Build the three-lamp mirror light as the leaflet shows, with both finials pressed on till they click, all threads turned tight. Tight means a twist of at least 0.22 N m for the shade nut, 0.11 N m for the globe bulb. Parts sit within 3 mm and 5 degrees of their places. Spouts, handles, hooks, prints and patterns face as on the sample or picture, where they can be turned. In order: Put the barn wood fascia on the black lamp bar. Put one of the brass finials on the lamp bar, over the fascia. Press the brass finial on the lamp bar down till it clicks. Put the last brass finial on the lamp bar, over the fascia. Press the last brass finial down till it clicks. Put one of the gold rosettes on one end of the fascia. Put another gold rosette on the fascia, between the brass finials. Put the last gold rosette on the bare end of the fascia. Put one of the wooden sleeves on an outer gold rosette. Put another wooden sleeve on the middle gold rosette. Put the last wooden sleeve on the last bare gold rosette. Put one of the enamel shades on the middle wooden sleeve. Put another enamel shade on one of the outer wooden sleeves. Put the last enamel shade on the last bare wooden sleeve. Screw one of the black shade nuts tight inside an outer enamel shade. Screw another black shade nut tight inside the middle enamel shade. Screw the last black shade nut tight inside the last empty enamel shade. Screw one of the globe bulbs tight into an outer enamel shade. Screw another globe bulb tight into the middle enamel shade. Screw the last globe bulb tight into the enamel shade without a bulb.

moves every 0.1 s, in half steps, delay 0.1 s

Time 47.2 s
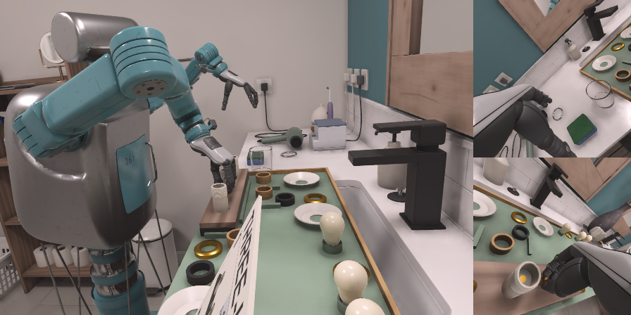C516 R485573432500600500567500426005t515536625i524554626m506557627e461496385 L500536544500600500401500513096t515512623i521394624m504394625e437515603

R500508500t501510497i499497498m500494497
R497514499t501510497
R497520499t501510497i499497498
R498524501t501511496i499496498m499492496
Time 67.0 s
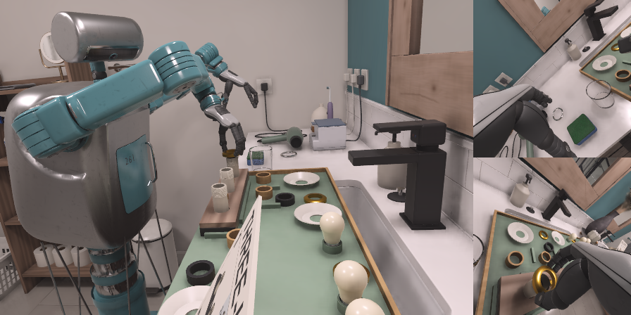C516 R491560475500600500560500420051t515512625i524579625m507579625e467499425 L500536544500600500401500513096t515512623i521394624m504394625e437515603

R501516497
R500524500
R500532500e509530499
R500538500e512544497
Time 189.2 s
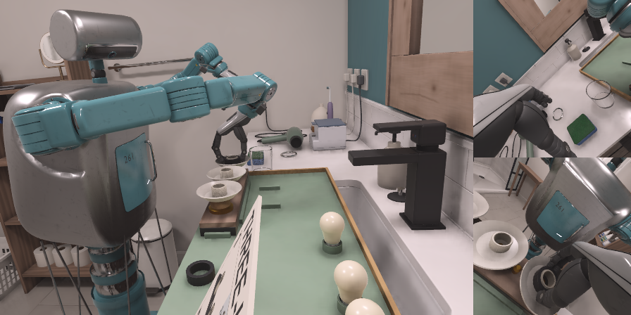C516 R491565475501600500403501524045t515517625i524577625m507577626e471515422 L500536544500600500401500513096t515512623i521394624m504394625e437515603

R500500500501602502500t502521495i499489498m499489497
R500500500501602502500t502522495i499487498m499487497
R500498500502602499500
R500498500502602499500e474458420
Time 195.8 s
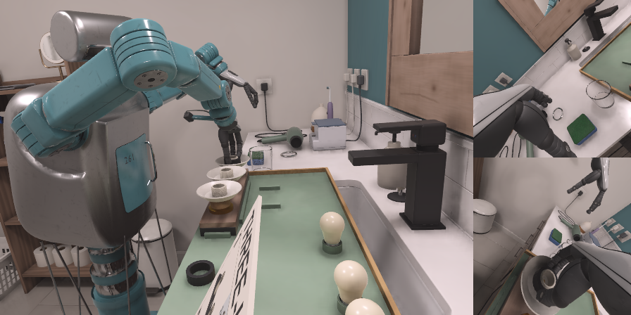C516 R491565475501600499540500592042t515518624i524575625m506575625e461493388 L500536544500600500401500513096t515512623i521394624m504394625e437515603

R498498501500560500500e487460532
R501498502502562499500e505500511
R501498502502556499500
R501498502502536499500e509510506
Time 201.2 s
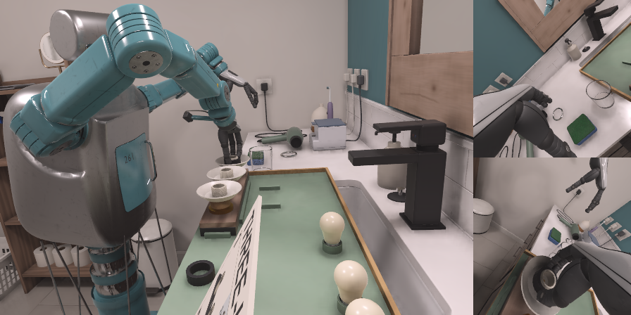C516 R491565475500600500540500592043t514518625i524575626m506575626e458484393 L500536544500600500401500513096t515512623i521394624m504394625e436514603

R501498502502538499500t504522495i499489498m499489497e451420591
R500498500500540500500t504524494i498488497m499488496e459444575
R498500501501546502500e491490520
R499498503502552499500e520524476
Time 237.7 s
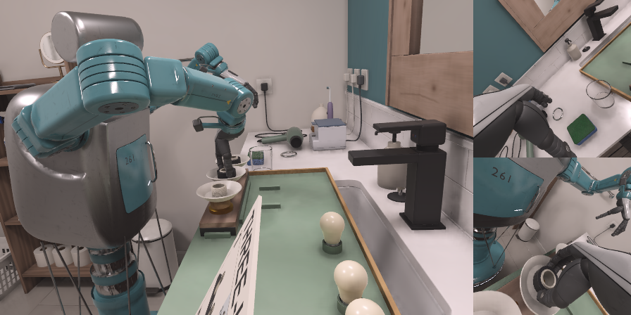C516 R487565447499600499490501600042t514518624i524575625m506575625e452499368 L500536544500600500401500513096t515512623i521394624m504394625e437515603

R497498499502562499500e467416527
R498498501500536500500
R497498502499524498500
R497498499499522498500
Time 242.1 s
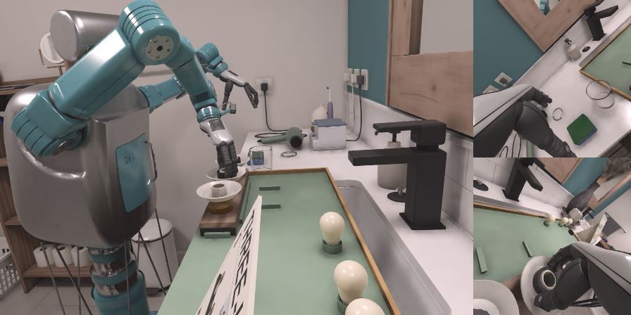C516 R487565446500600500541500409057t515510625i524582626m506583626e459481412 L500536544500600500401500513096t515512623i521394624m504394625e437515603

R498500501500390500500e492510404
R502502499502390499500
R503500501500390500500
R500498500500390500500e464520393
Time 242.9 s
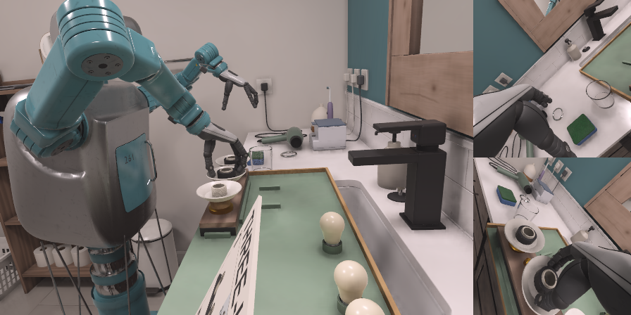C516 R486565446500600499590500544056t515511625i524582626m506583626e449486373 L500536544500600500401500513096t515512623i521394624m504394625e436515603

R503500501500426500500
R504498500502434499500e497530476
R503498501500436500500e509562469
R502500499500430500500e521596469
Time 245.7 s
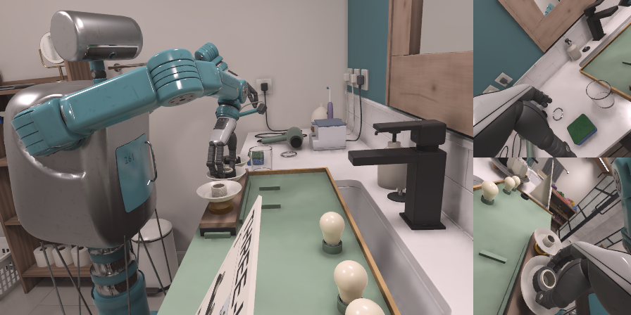C516 R487565446500600500448500415047t515515625i524578626m506577626e469503408 L500536544500600500401500513096t515512623i521394624m504394625e437515603

R500500500500570500500t501499500i500494500m500497500e501508490
R500500500500588500500t502509499i500495499m500495498
R502500499500598500500t502521496i499491498m500491497e499508468
R502500499500602500500t503530493i498488497m499487495
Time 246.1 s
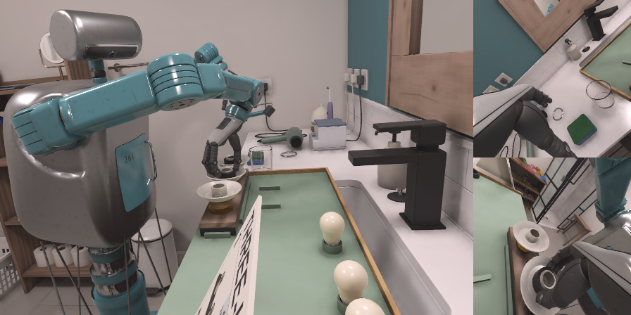C516 R486565446500600500411500454044t515515625i524575626m506575626e469505406 L500536544500600500401500513096t515512623i521394624m504394625e436514603

R502500499500602500500e489500441
R500500500500602500500t503529493i498485497m500484495
R500498500500602500500
R500498500500602500500e469496416
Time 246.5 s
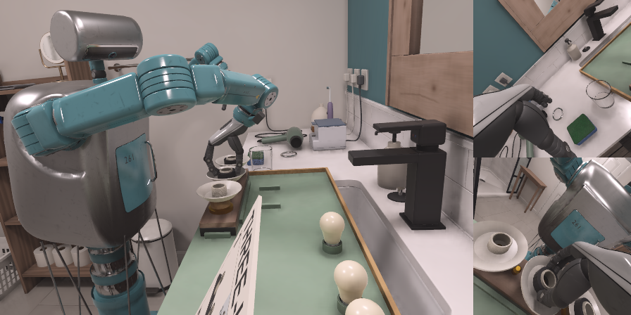C516 R487565446500600499404500527042t514517624i524574625m506575625e467506394 L500536544500600500401500513096t515512623i521394624m504394625e437515603

R500498500500602500500
R500498500502602499500
R499498498501602497500
R499498498499602498500
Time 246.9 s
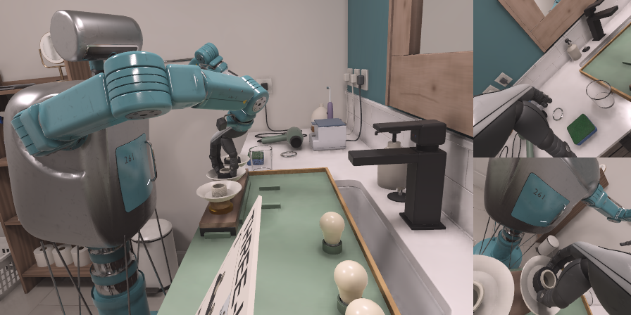C516 R487565447500600500448500586042t514517624i524574625m507575625e460505376 L500536544500600500401500513096t515512623i521394624m504394625e436515603

R499498498500602500500e444444455
R499498498502600499500
R500498500501594497500e452392518
R500498500502570499500
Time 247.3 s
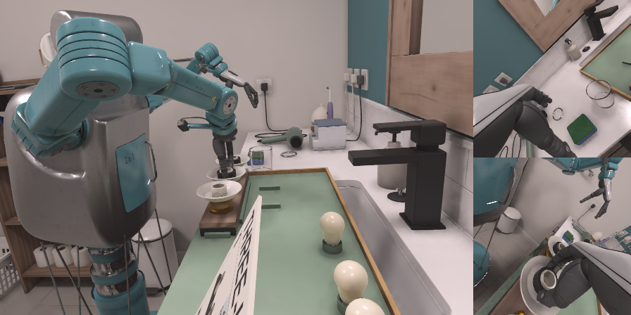C516 R487565447500600500520500598042t514517624i524574625m507575625e449494367 L500536544500600500401500513096t515512623i521394624m504394625e437515603

R499498498500542500500
R499498498500526500500t504527493i499487497m499486496
R497498499499522498500t504521496i499490498m499489497
R499498498499522498500
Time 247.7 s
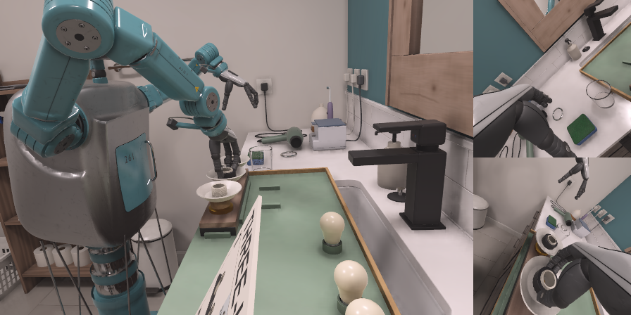C516 R487565447500600500549500587042t514517624i524574625m507575626e443477375 L500536544500600500401500513096t515512623i521394624m504394625e436514603

R499498498498522501500t504522496i498489498m499488497e487462543
R497498499498522501500t503521496e491480524
R497498499500524500500t503522495e494488513
R496500500500528500500t503525494i499487497m500486496
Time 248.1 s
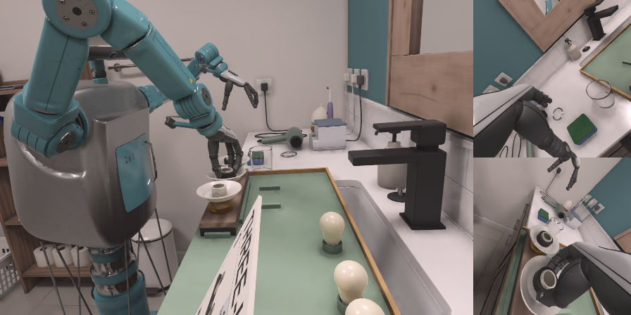C516 R487565446500600500563500578043t515517625i524575626m506575626e441469384 L500536544500600500401500513096t515512623i521394624m504394625e437515603

R496500500498542501500t503527493i498485497m500485495
R497498499500558500500t504528493m500484495e516536469
R500498500500568500500e522532486
R498498501499582498500e538538505
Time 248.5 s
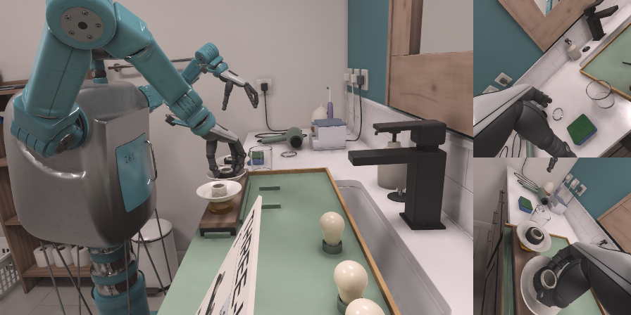C516 R487565446499600500585501552042t515518624i524575626m506575626e443473379 L500536544500600500401500513096t515512623i521394624m504394625e436514603

R498498501499596498500
R500498500500602500500
R500498500500604500500
R500498500499604498500e548526574
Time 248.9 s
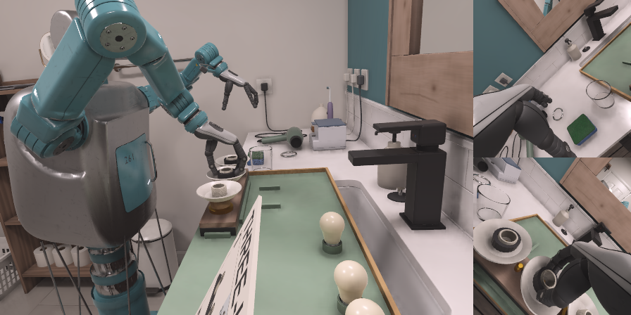C516 R487565446500600500599500486042t515518624i524575626m506575626e450477387 L500536544500600500401500513096t515512623i521394624m504394625e437515603

R498498501497600499500e549542561
R497498499498578501500
R497498499498554501500
R497496499500542500500t509528493
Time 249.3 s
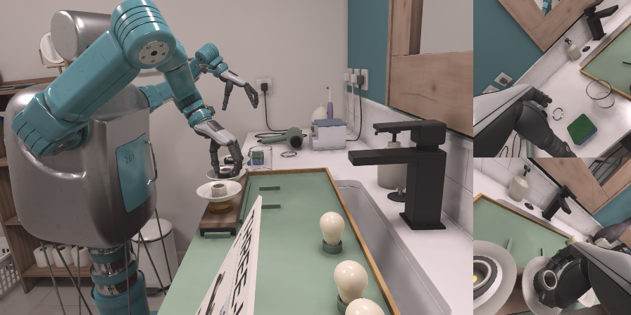C516 R487565447500600500572500431042t510518624i525574626m506575626e459483400 L500536544500600500401500513096t515512623i521394624m504394625e437515603

R496498498500538500500
R499500498500494500500t512528493
hold
Rt513528493i497485497
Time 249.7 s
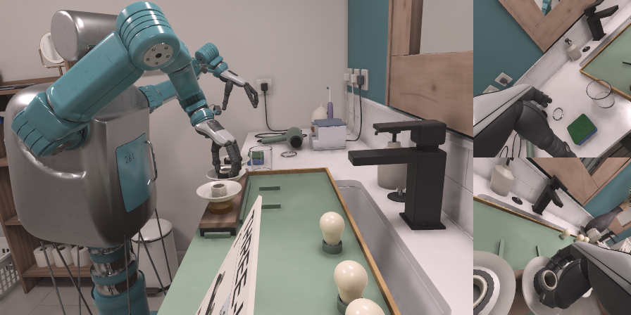C516 R487565446501600500566499425041t511518624i525574626m506575626e460484403 L500536544500600500401500513096t515512623i521394624m504394625e437515603

R501500502
hold
Rt508522495i498489497m500489496
R501500502500500500500t503508499i499496499m500496499
Rt500499500i500501500m500501500
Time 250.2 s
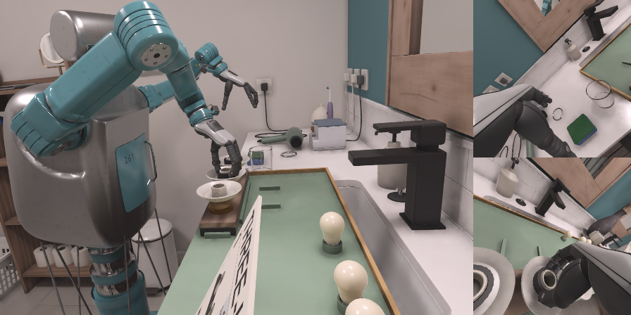C516 R487565446501600500567499426042t512518624i525574625m506575626e460484402 L500536544500600500401500513096t515512623i521394624m504394625e437515603

R500500500500500500500t500499500i500501500m500501500
R500498500t501498500i500502500m500501500
R500486500t501498500i500502500m500502500
R500470500t501495500i499506500m500505500
R500444500t502495500i499506500m500507500
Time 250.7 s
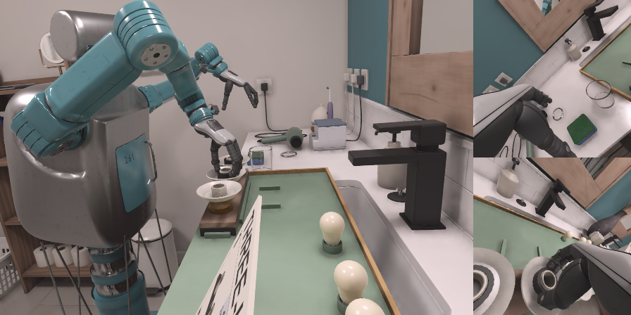C516 R487564447501600500567499426047t512515624i525577626m506577626e459483402 L500536544500600500401500513096t515512623i521394624m504394625e437515603

R501426494t502497500m500504500e470462481
R506438461500496500500t502499500e465470451
R514462423500492500500t502500500e463488417
R518490400500492500500e464506400
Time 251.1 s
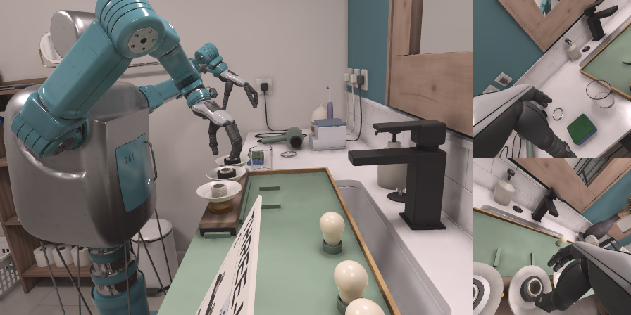C516 R488551444501600500568499427057t514511624i524582626m506583626e454477396 L500536545500600500401500513096t515512623i521394624m504394625e437515603

R518506392498492501500e462516401
R518514392498492501500e460526405
R519516394500494500500e455532408
R519518394500494500500e451536413
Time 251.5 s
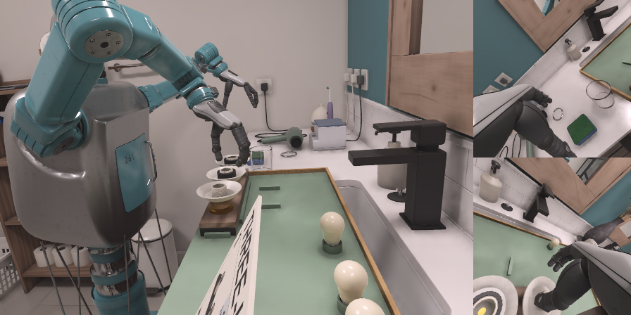C516 R491551421500600500572500431057t515511624i524583626m506583626e446480375 L500536544500600500401500513096t515512623i521394624m504394625e436515603

R520518391500494500500e446538420
R518518392500494500500e442542425
R519516394499492498500e443560427
R519516394499492498500e446570435
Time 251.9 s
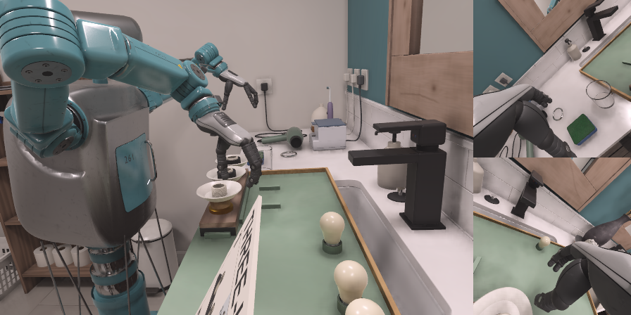C516 R496555398500600501576500434057t515511624i524583626m506583626e434488357 L500536544500600500401500513096t515512623i521394624m504394625e436515603

R520518391498494501500e447568444
R518518392498494501500
R518516392500492500500
R519516394499492498500
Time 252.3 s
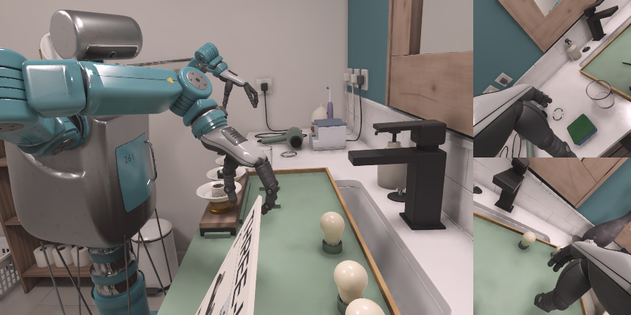C516 R500559375500600500579500439057t515511624i524583626m506583626e423502345 L500536544500600500401500513096t515512623i521394624m504394625e436514603

R521518393499494498500
R519518394500494500500
R519518394500492500500
R518518392
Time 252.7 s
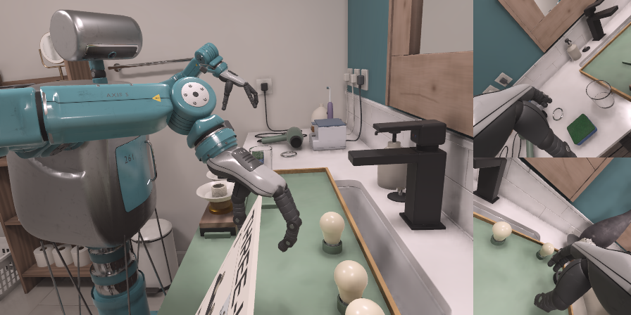C516 R504562353499600501582501443057t515511624i524583626m506583626e415509341 L500536544500600500401500513096t515512623i521394624m504394625e436514603

R518522395497494499500
R518528407497492499500
R514536421499492498500
R510538452
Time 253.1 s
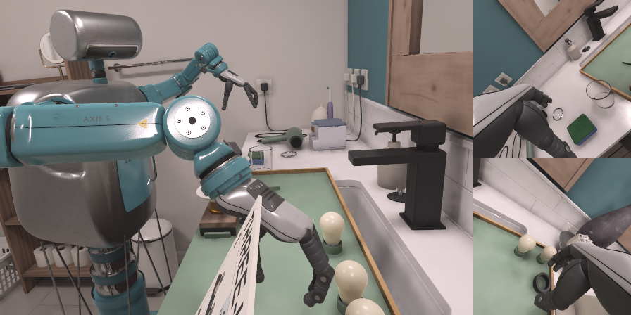C516 R508567331499600500585501447057t515511624i524583626m506583626e414513340 L500536544500600500401500513096t515512623i521394624m504394625e436514603

R503532482
R502518499
R500506500500498500500
hold
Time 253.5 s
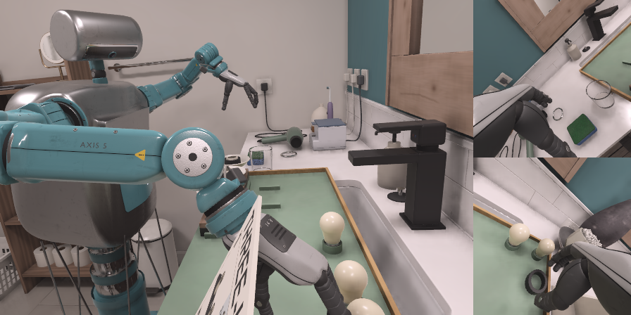C516 R509574324500600500586500449057t515511624i524583626m506583626e416515340 L500536544500600500401500513096t515512623i521394624m504394625e436514603

R500498500500500500500
R501500502t500498500i500502500m500502499
R504510502
R507524503
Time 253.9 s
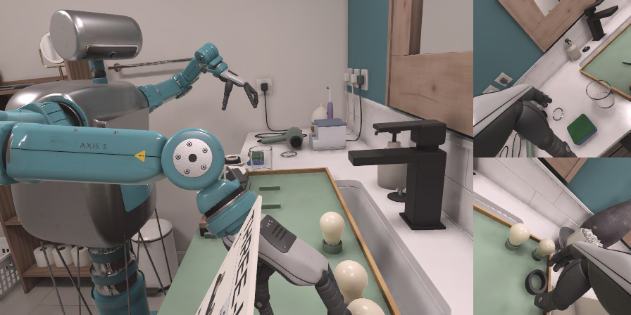C516 R509574324500600500586500449058t515510624i524583626m506583626e416515340 L500536544500600500401500513096t515512623i521394624m504394625e436514603

R506536501
R504542500
R503536501
R501524502
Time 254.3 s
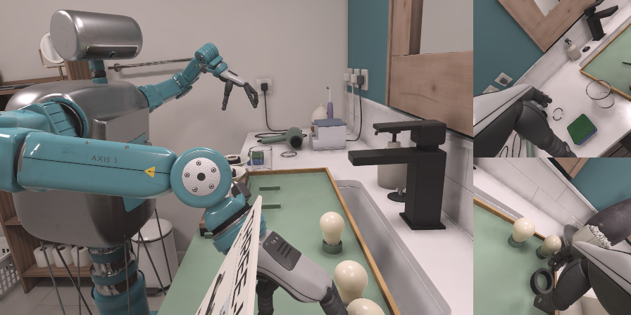C516 R510581325500600500586500449061t515509624i524584626m506585625e418517341 L500536544500600500401500513096t515512623i521394624m504394625e436514603

R500512500
hold
hold
hold
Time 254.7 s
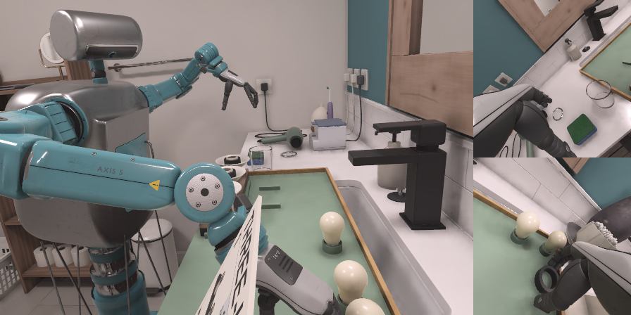C516 R510584325500600500586500449061t515509624i524584626m506585625e419518341 L500536544500600500401500513096t515512623i521394624m504394625e436514603

Rt500506500i499495500m500495500
hold
Ri500495500m500495500
Rt500504500i500495500m500495500
Rt500504500i500495500m500495500
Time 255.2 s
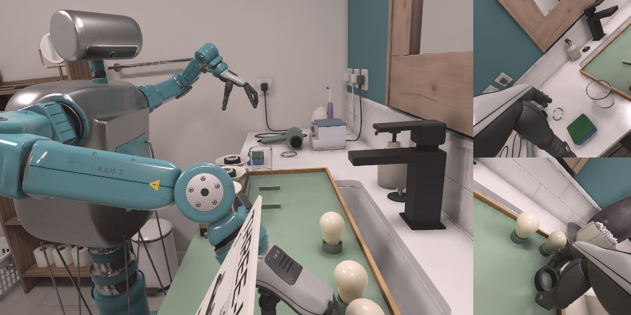C516 R510584325500600500586500449050t515514624i524579626m506579625e419518341 L500536544500600500401500513096t515512623i521394624m504394625e436514603

Rt500504500i500494500m500496500
Rt501500500i500499500m501500500
Rt501508499i500496499m500497499
Rt501518497i499493498m500493498
Rt501523495i499489498m500490497
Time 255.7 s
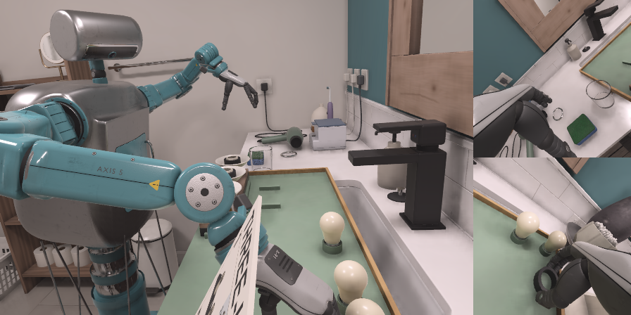C516 R510584325500600500586500449045t515516624i524576626m506576625e419518341 L500536544500600500401500513096t515512623i521394624m504394625e436514603

R500492500
R500480500t502522495i499488498m500489497
R500456500
R500430500
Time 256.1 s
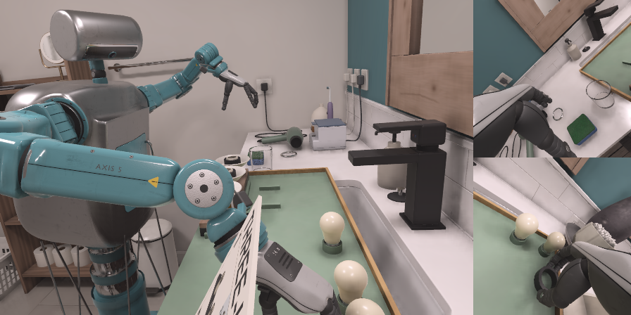C516 R510582325500600500586500449042t515518624i524575625m506576625e418517341 L500536544500600500401500513096t515512623i521394624m504394625e436514603

R501416502498498501500
R499418503
R497432511500490500500
R492450526500474500500
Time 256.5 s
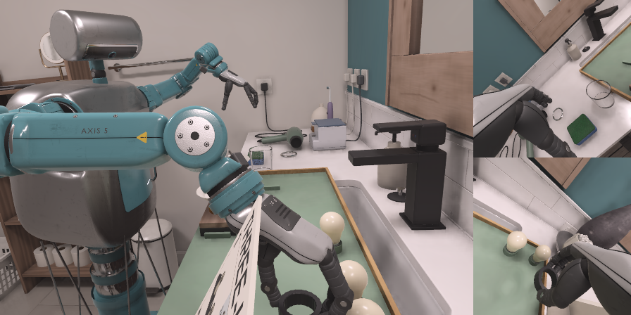C516 R510566325500600499587500450042t515518624i525575625m506576625e416514341 L500536544500600500401500513096t515512623i521394624m504394625e436514603

R483466553500466500500
R478476582500464500500e469498496
R472484599500466500500e472496496
R469490606501466502500
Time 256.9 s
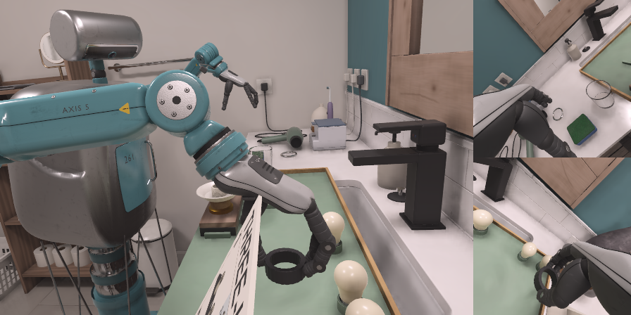C516 R507558336500600499595500470042t515518624i525575625m506576625e411513339 L500536544500600500401500513096t515512623i521394624m504394625e436514603

R469494606501464502500
R469494606503462501500
R470494608503462501500
R470494608501462502500
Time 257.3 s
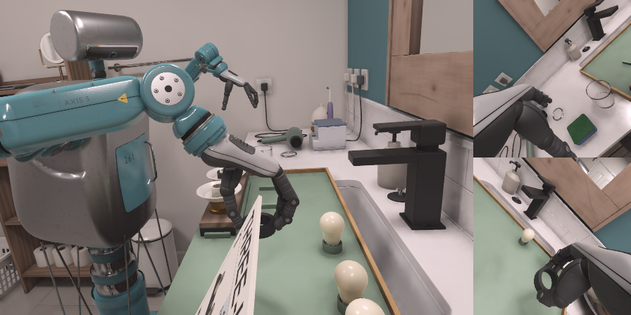C516 R501556358500600499600500496042t515518624i525575625m506576625e407514339 L500536544500600500401500513096t515512623i521394624m504394625e437515603

R470494608501460502500
R469494606501460502500
R469494606503462501500e519482507
R470494608503462501500
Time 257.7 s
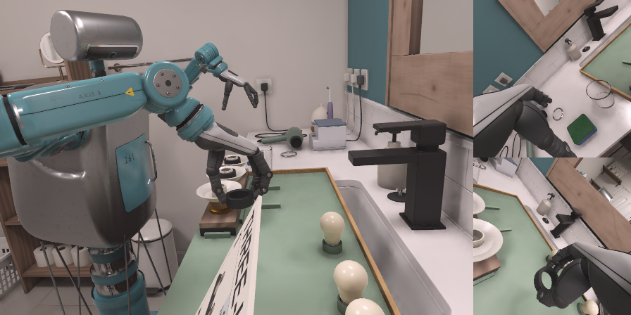C516 R494554381500600499597500525042t515518624i525575625m506576625e408513339 L500536544500600500401500513096t515512623i521394624m504394625e437515603

R470494608500462500500
R469496606500466500500
R472502599503468501500
R475512588503466501500e542480519
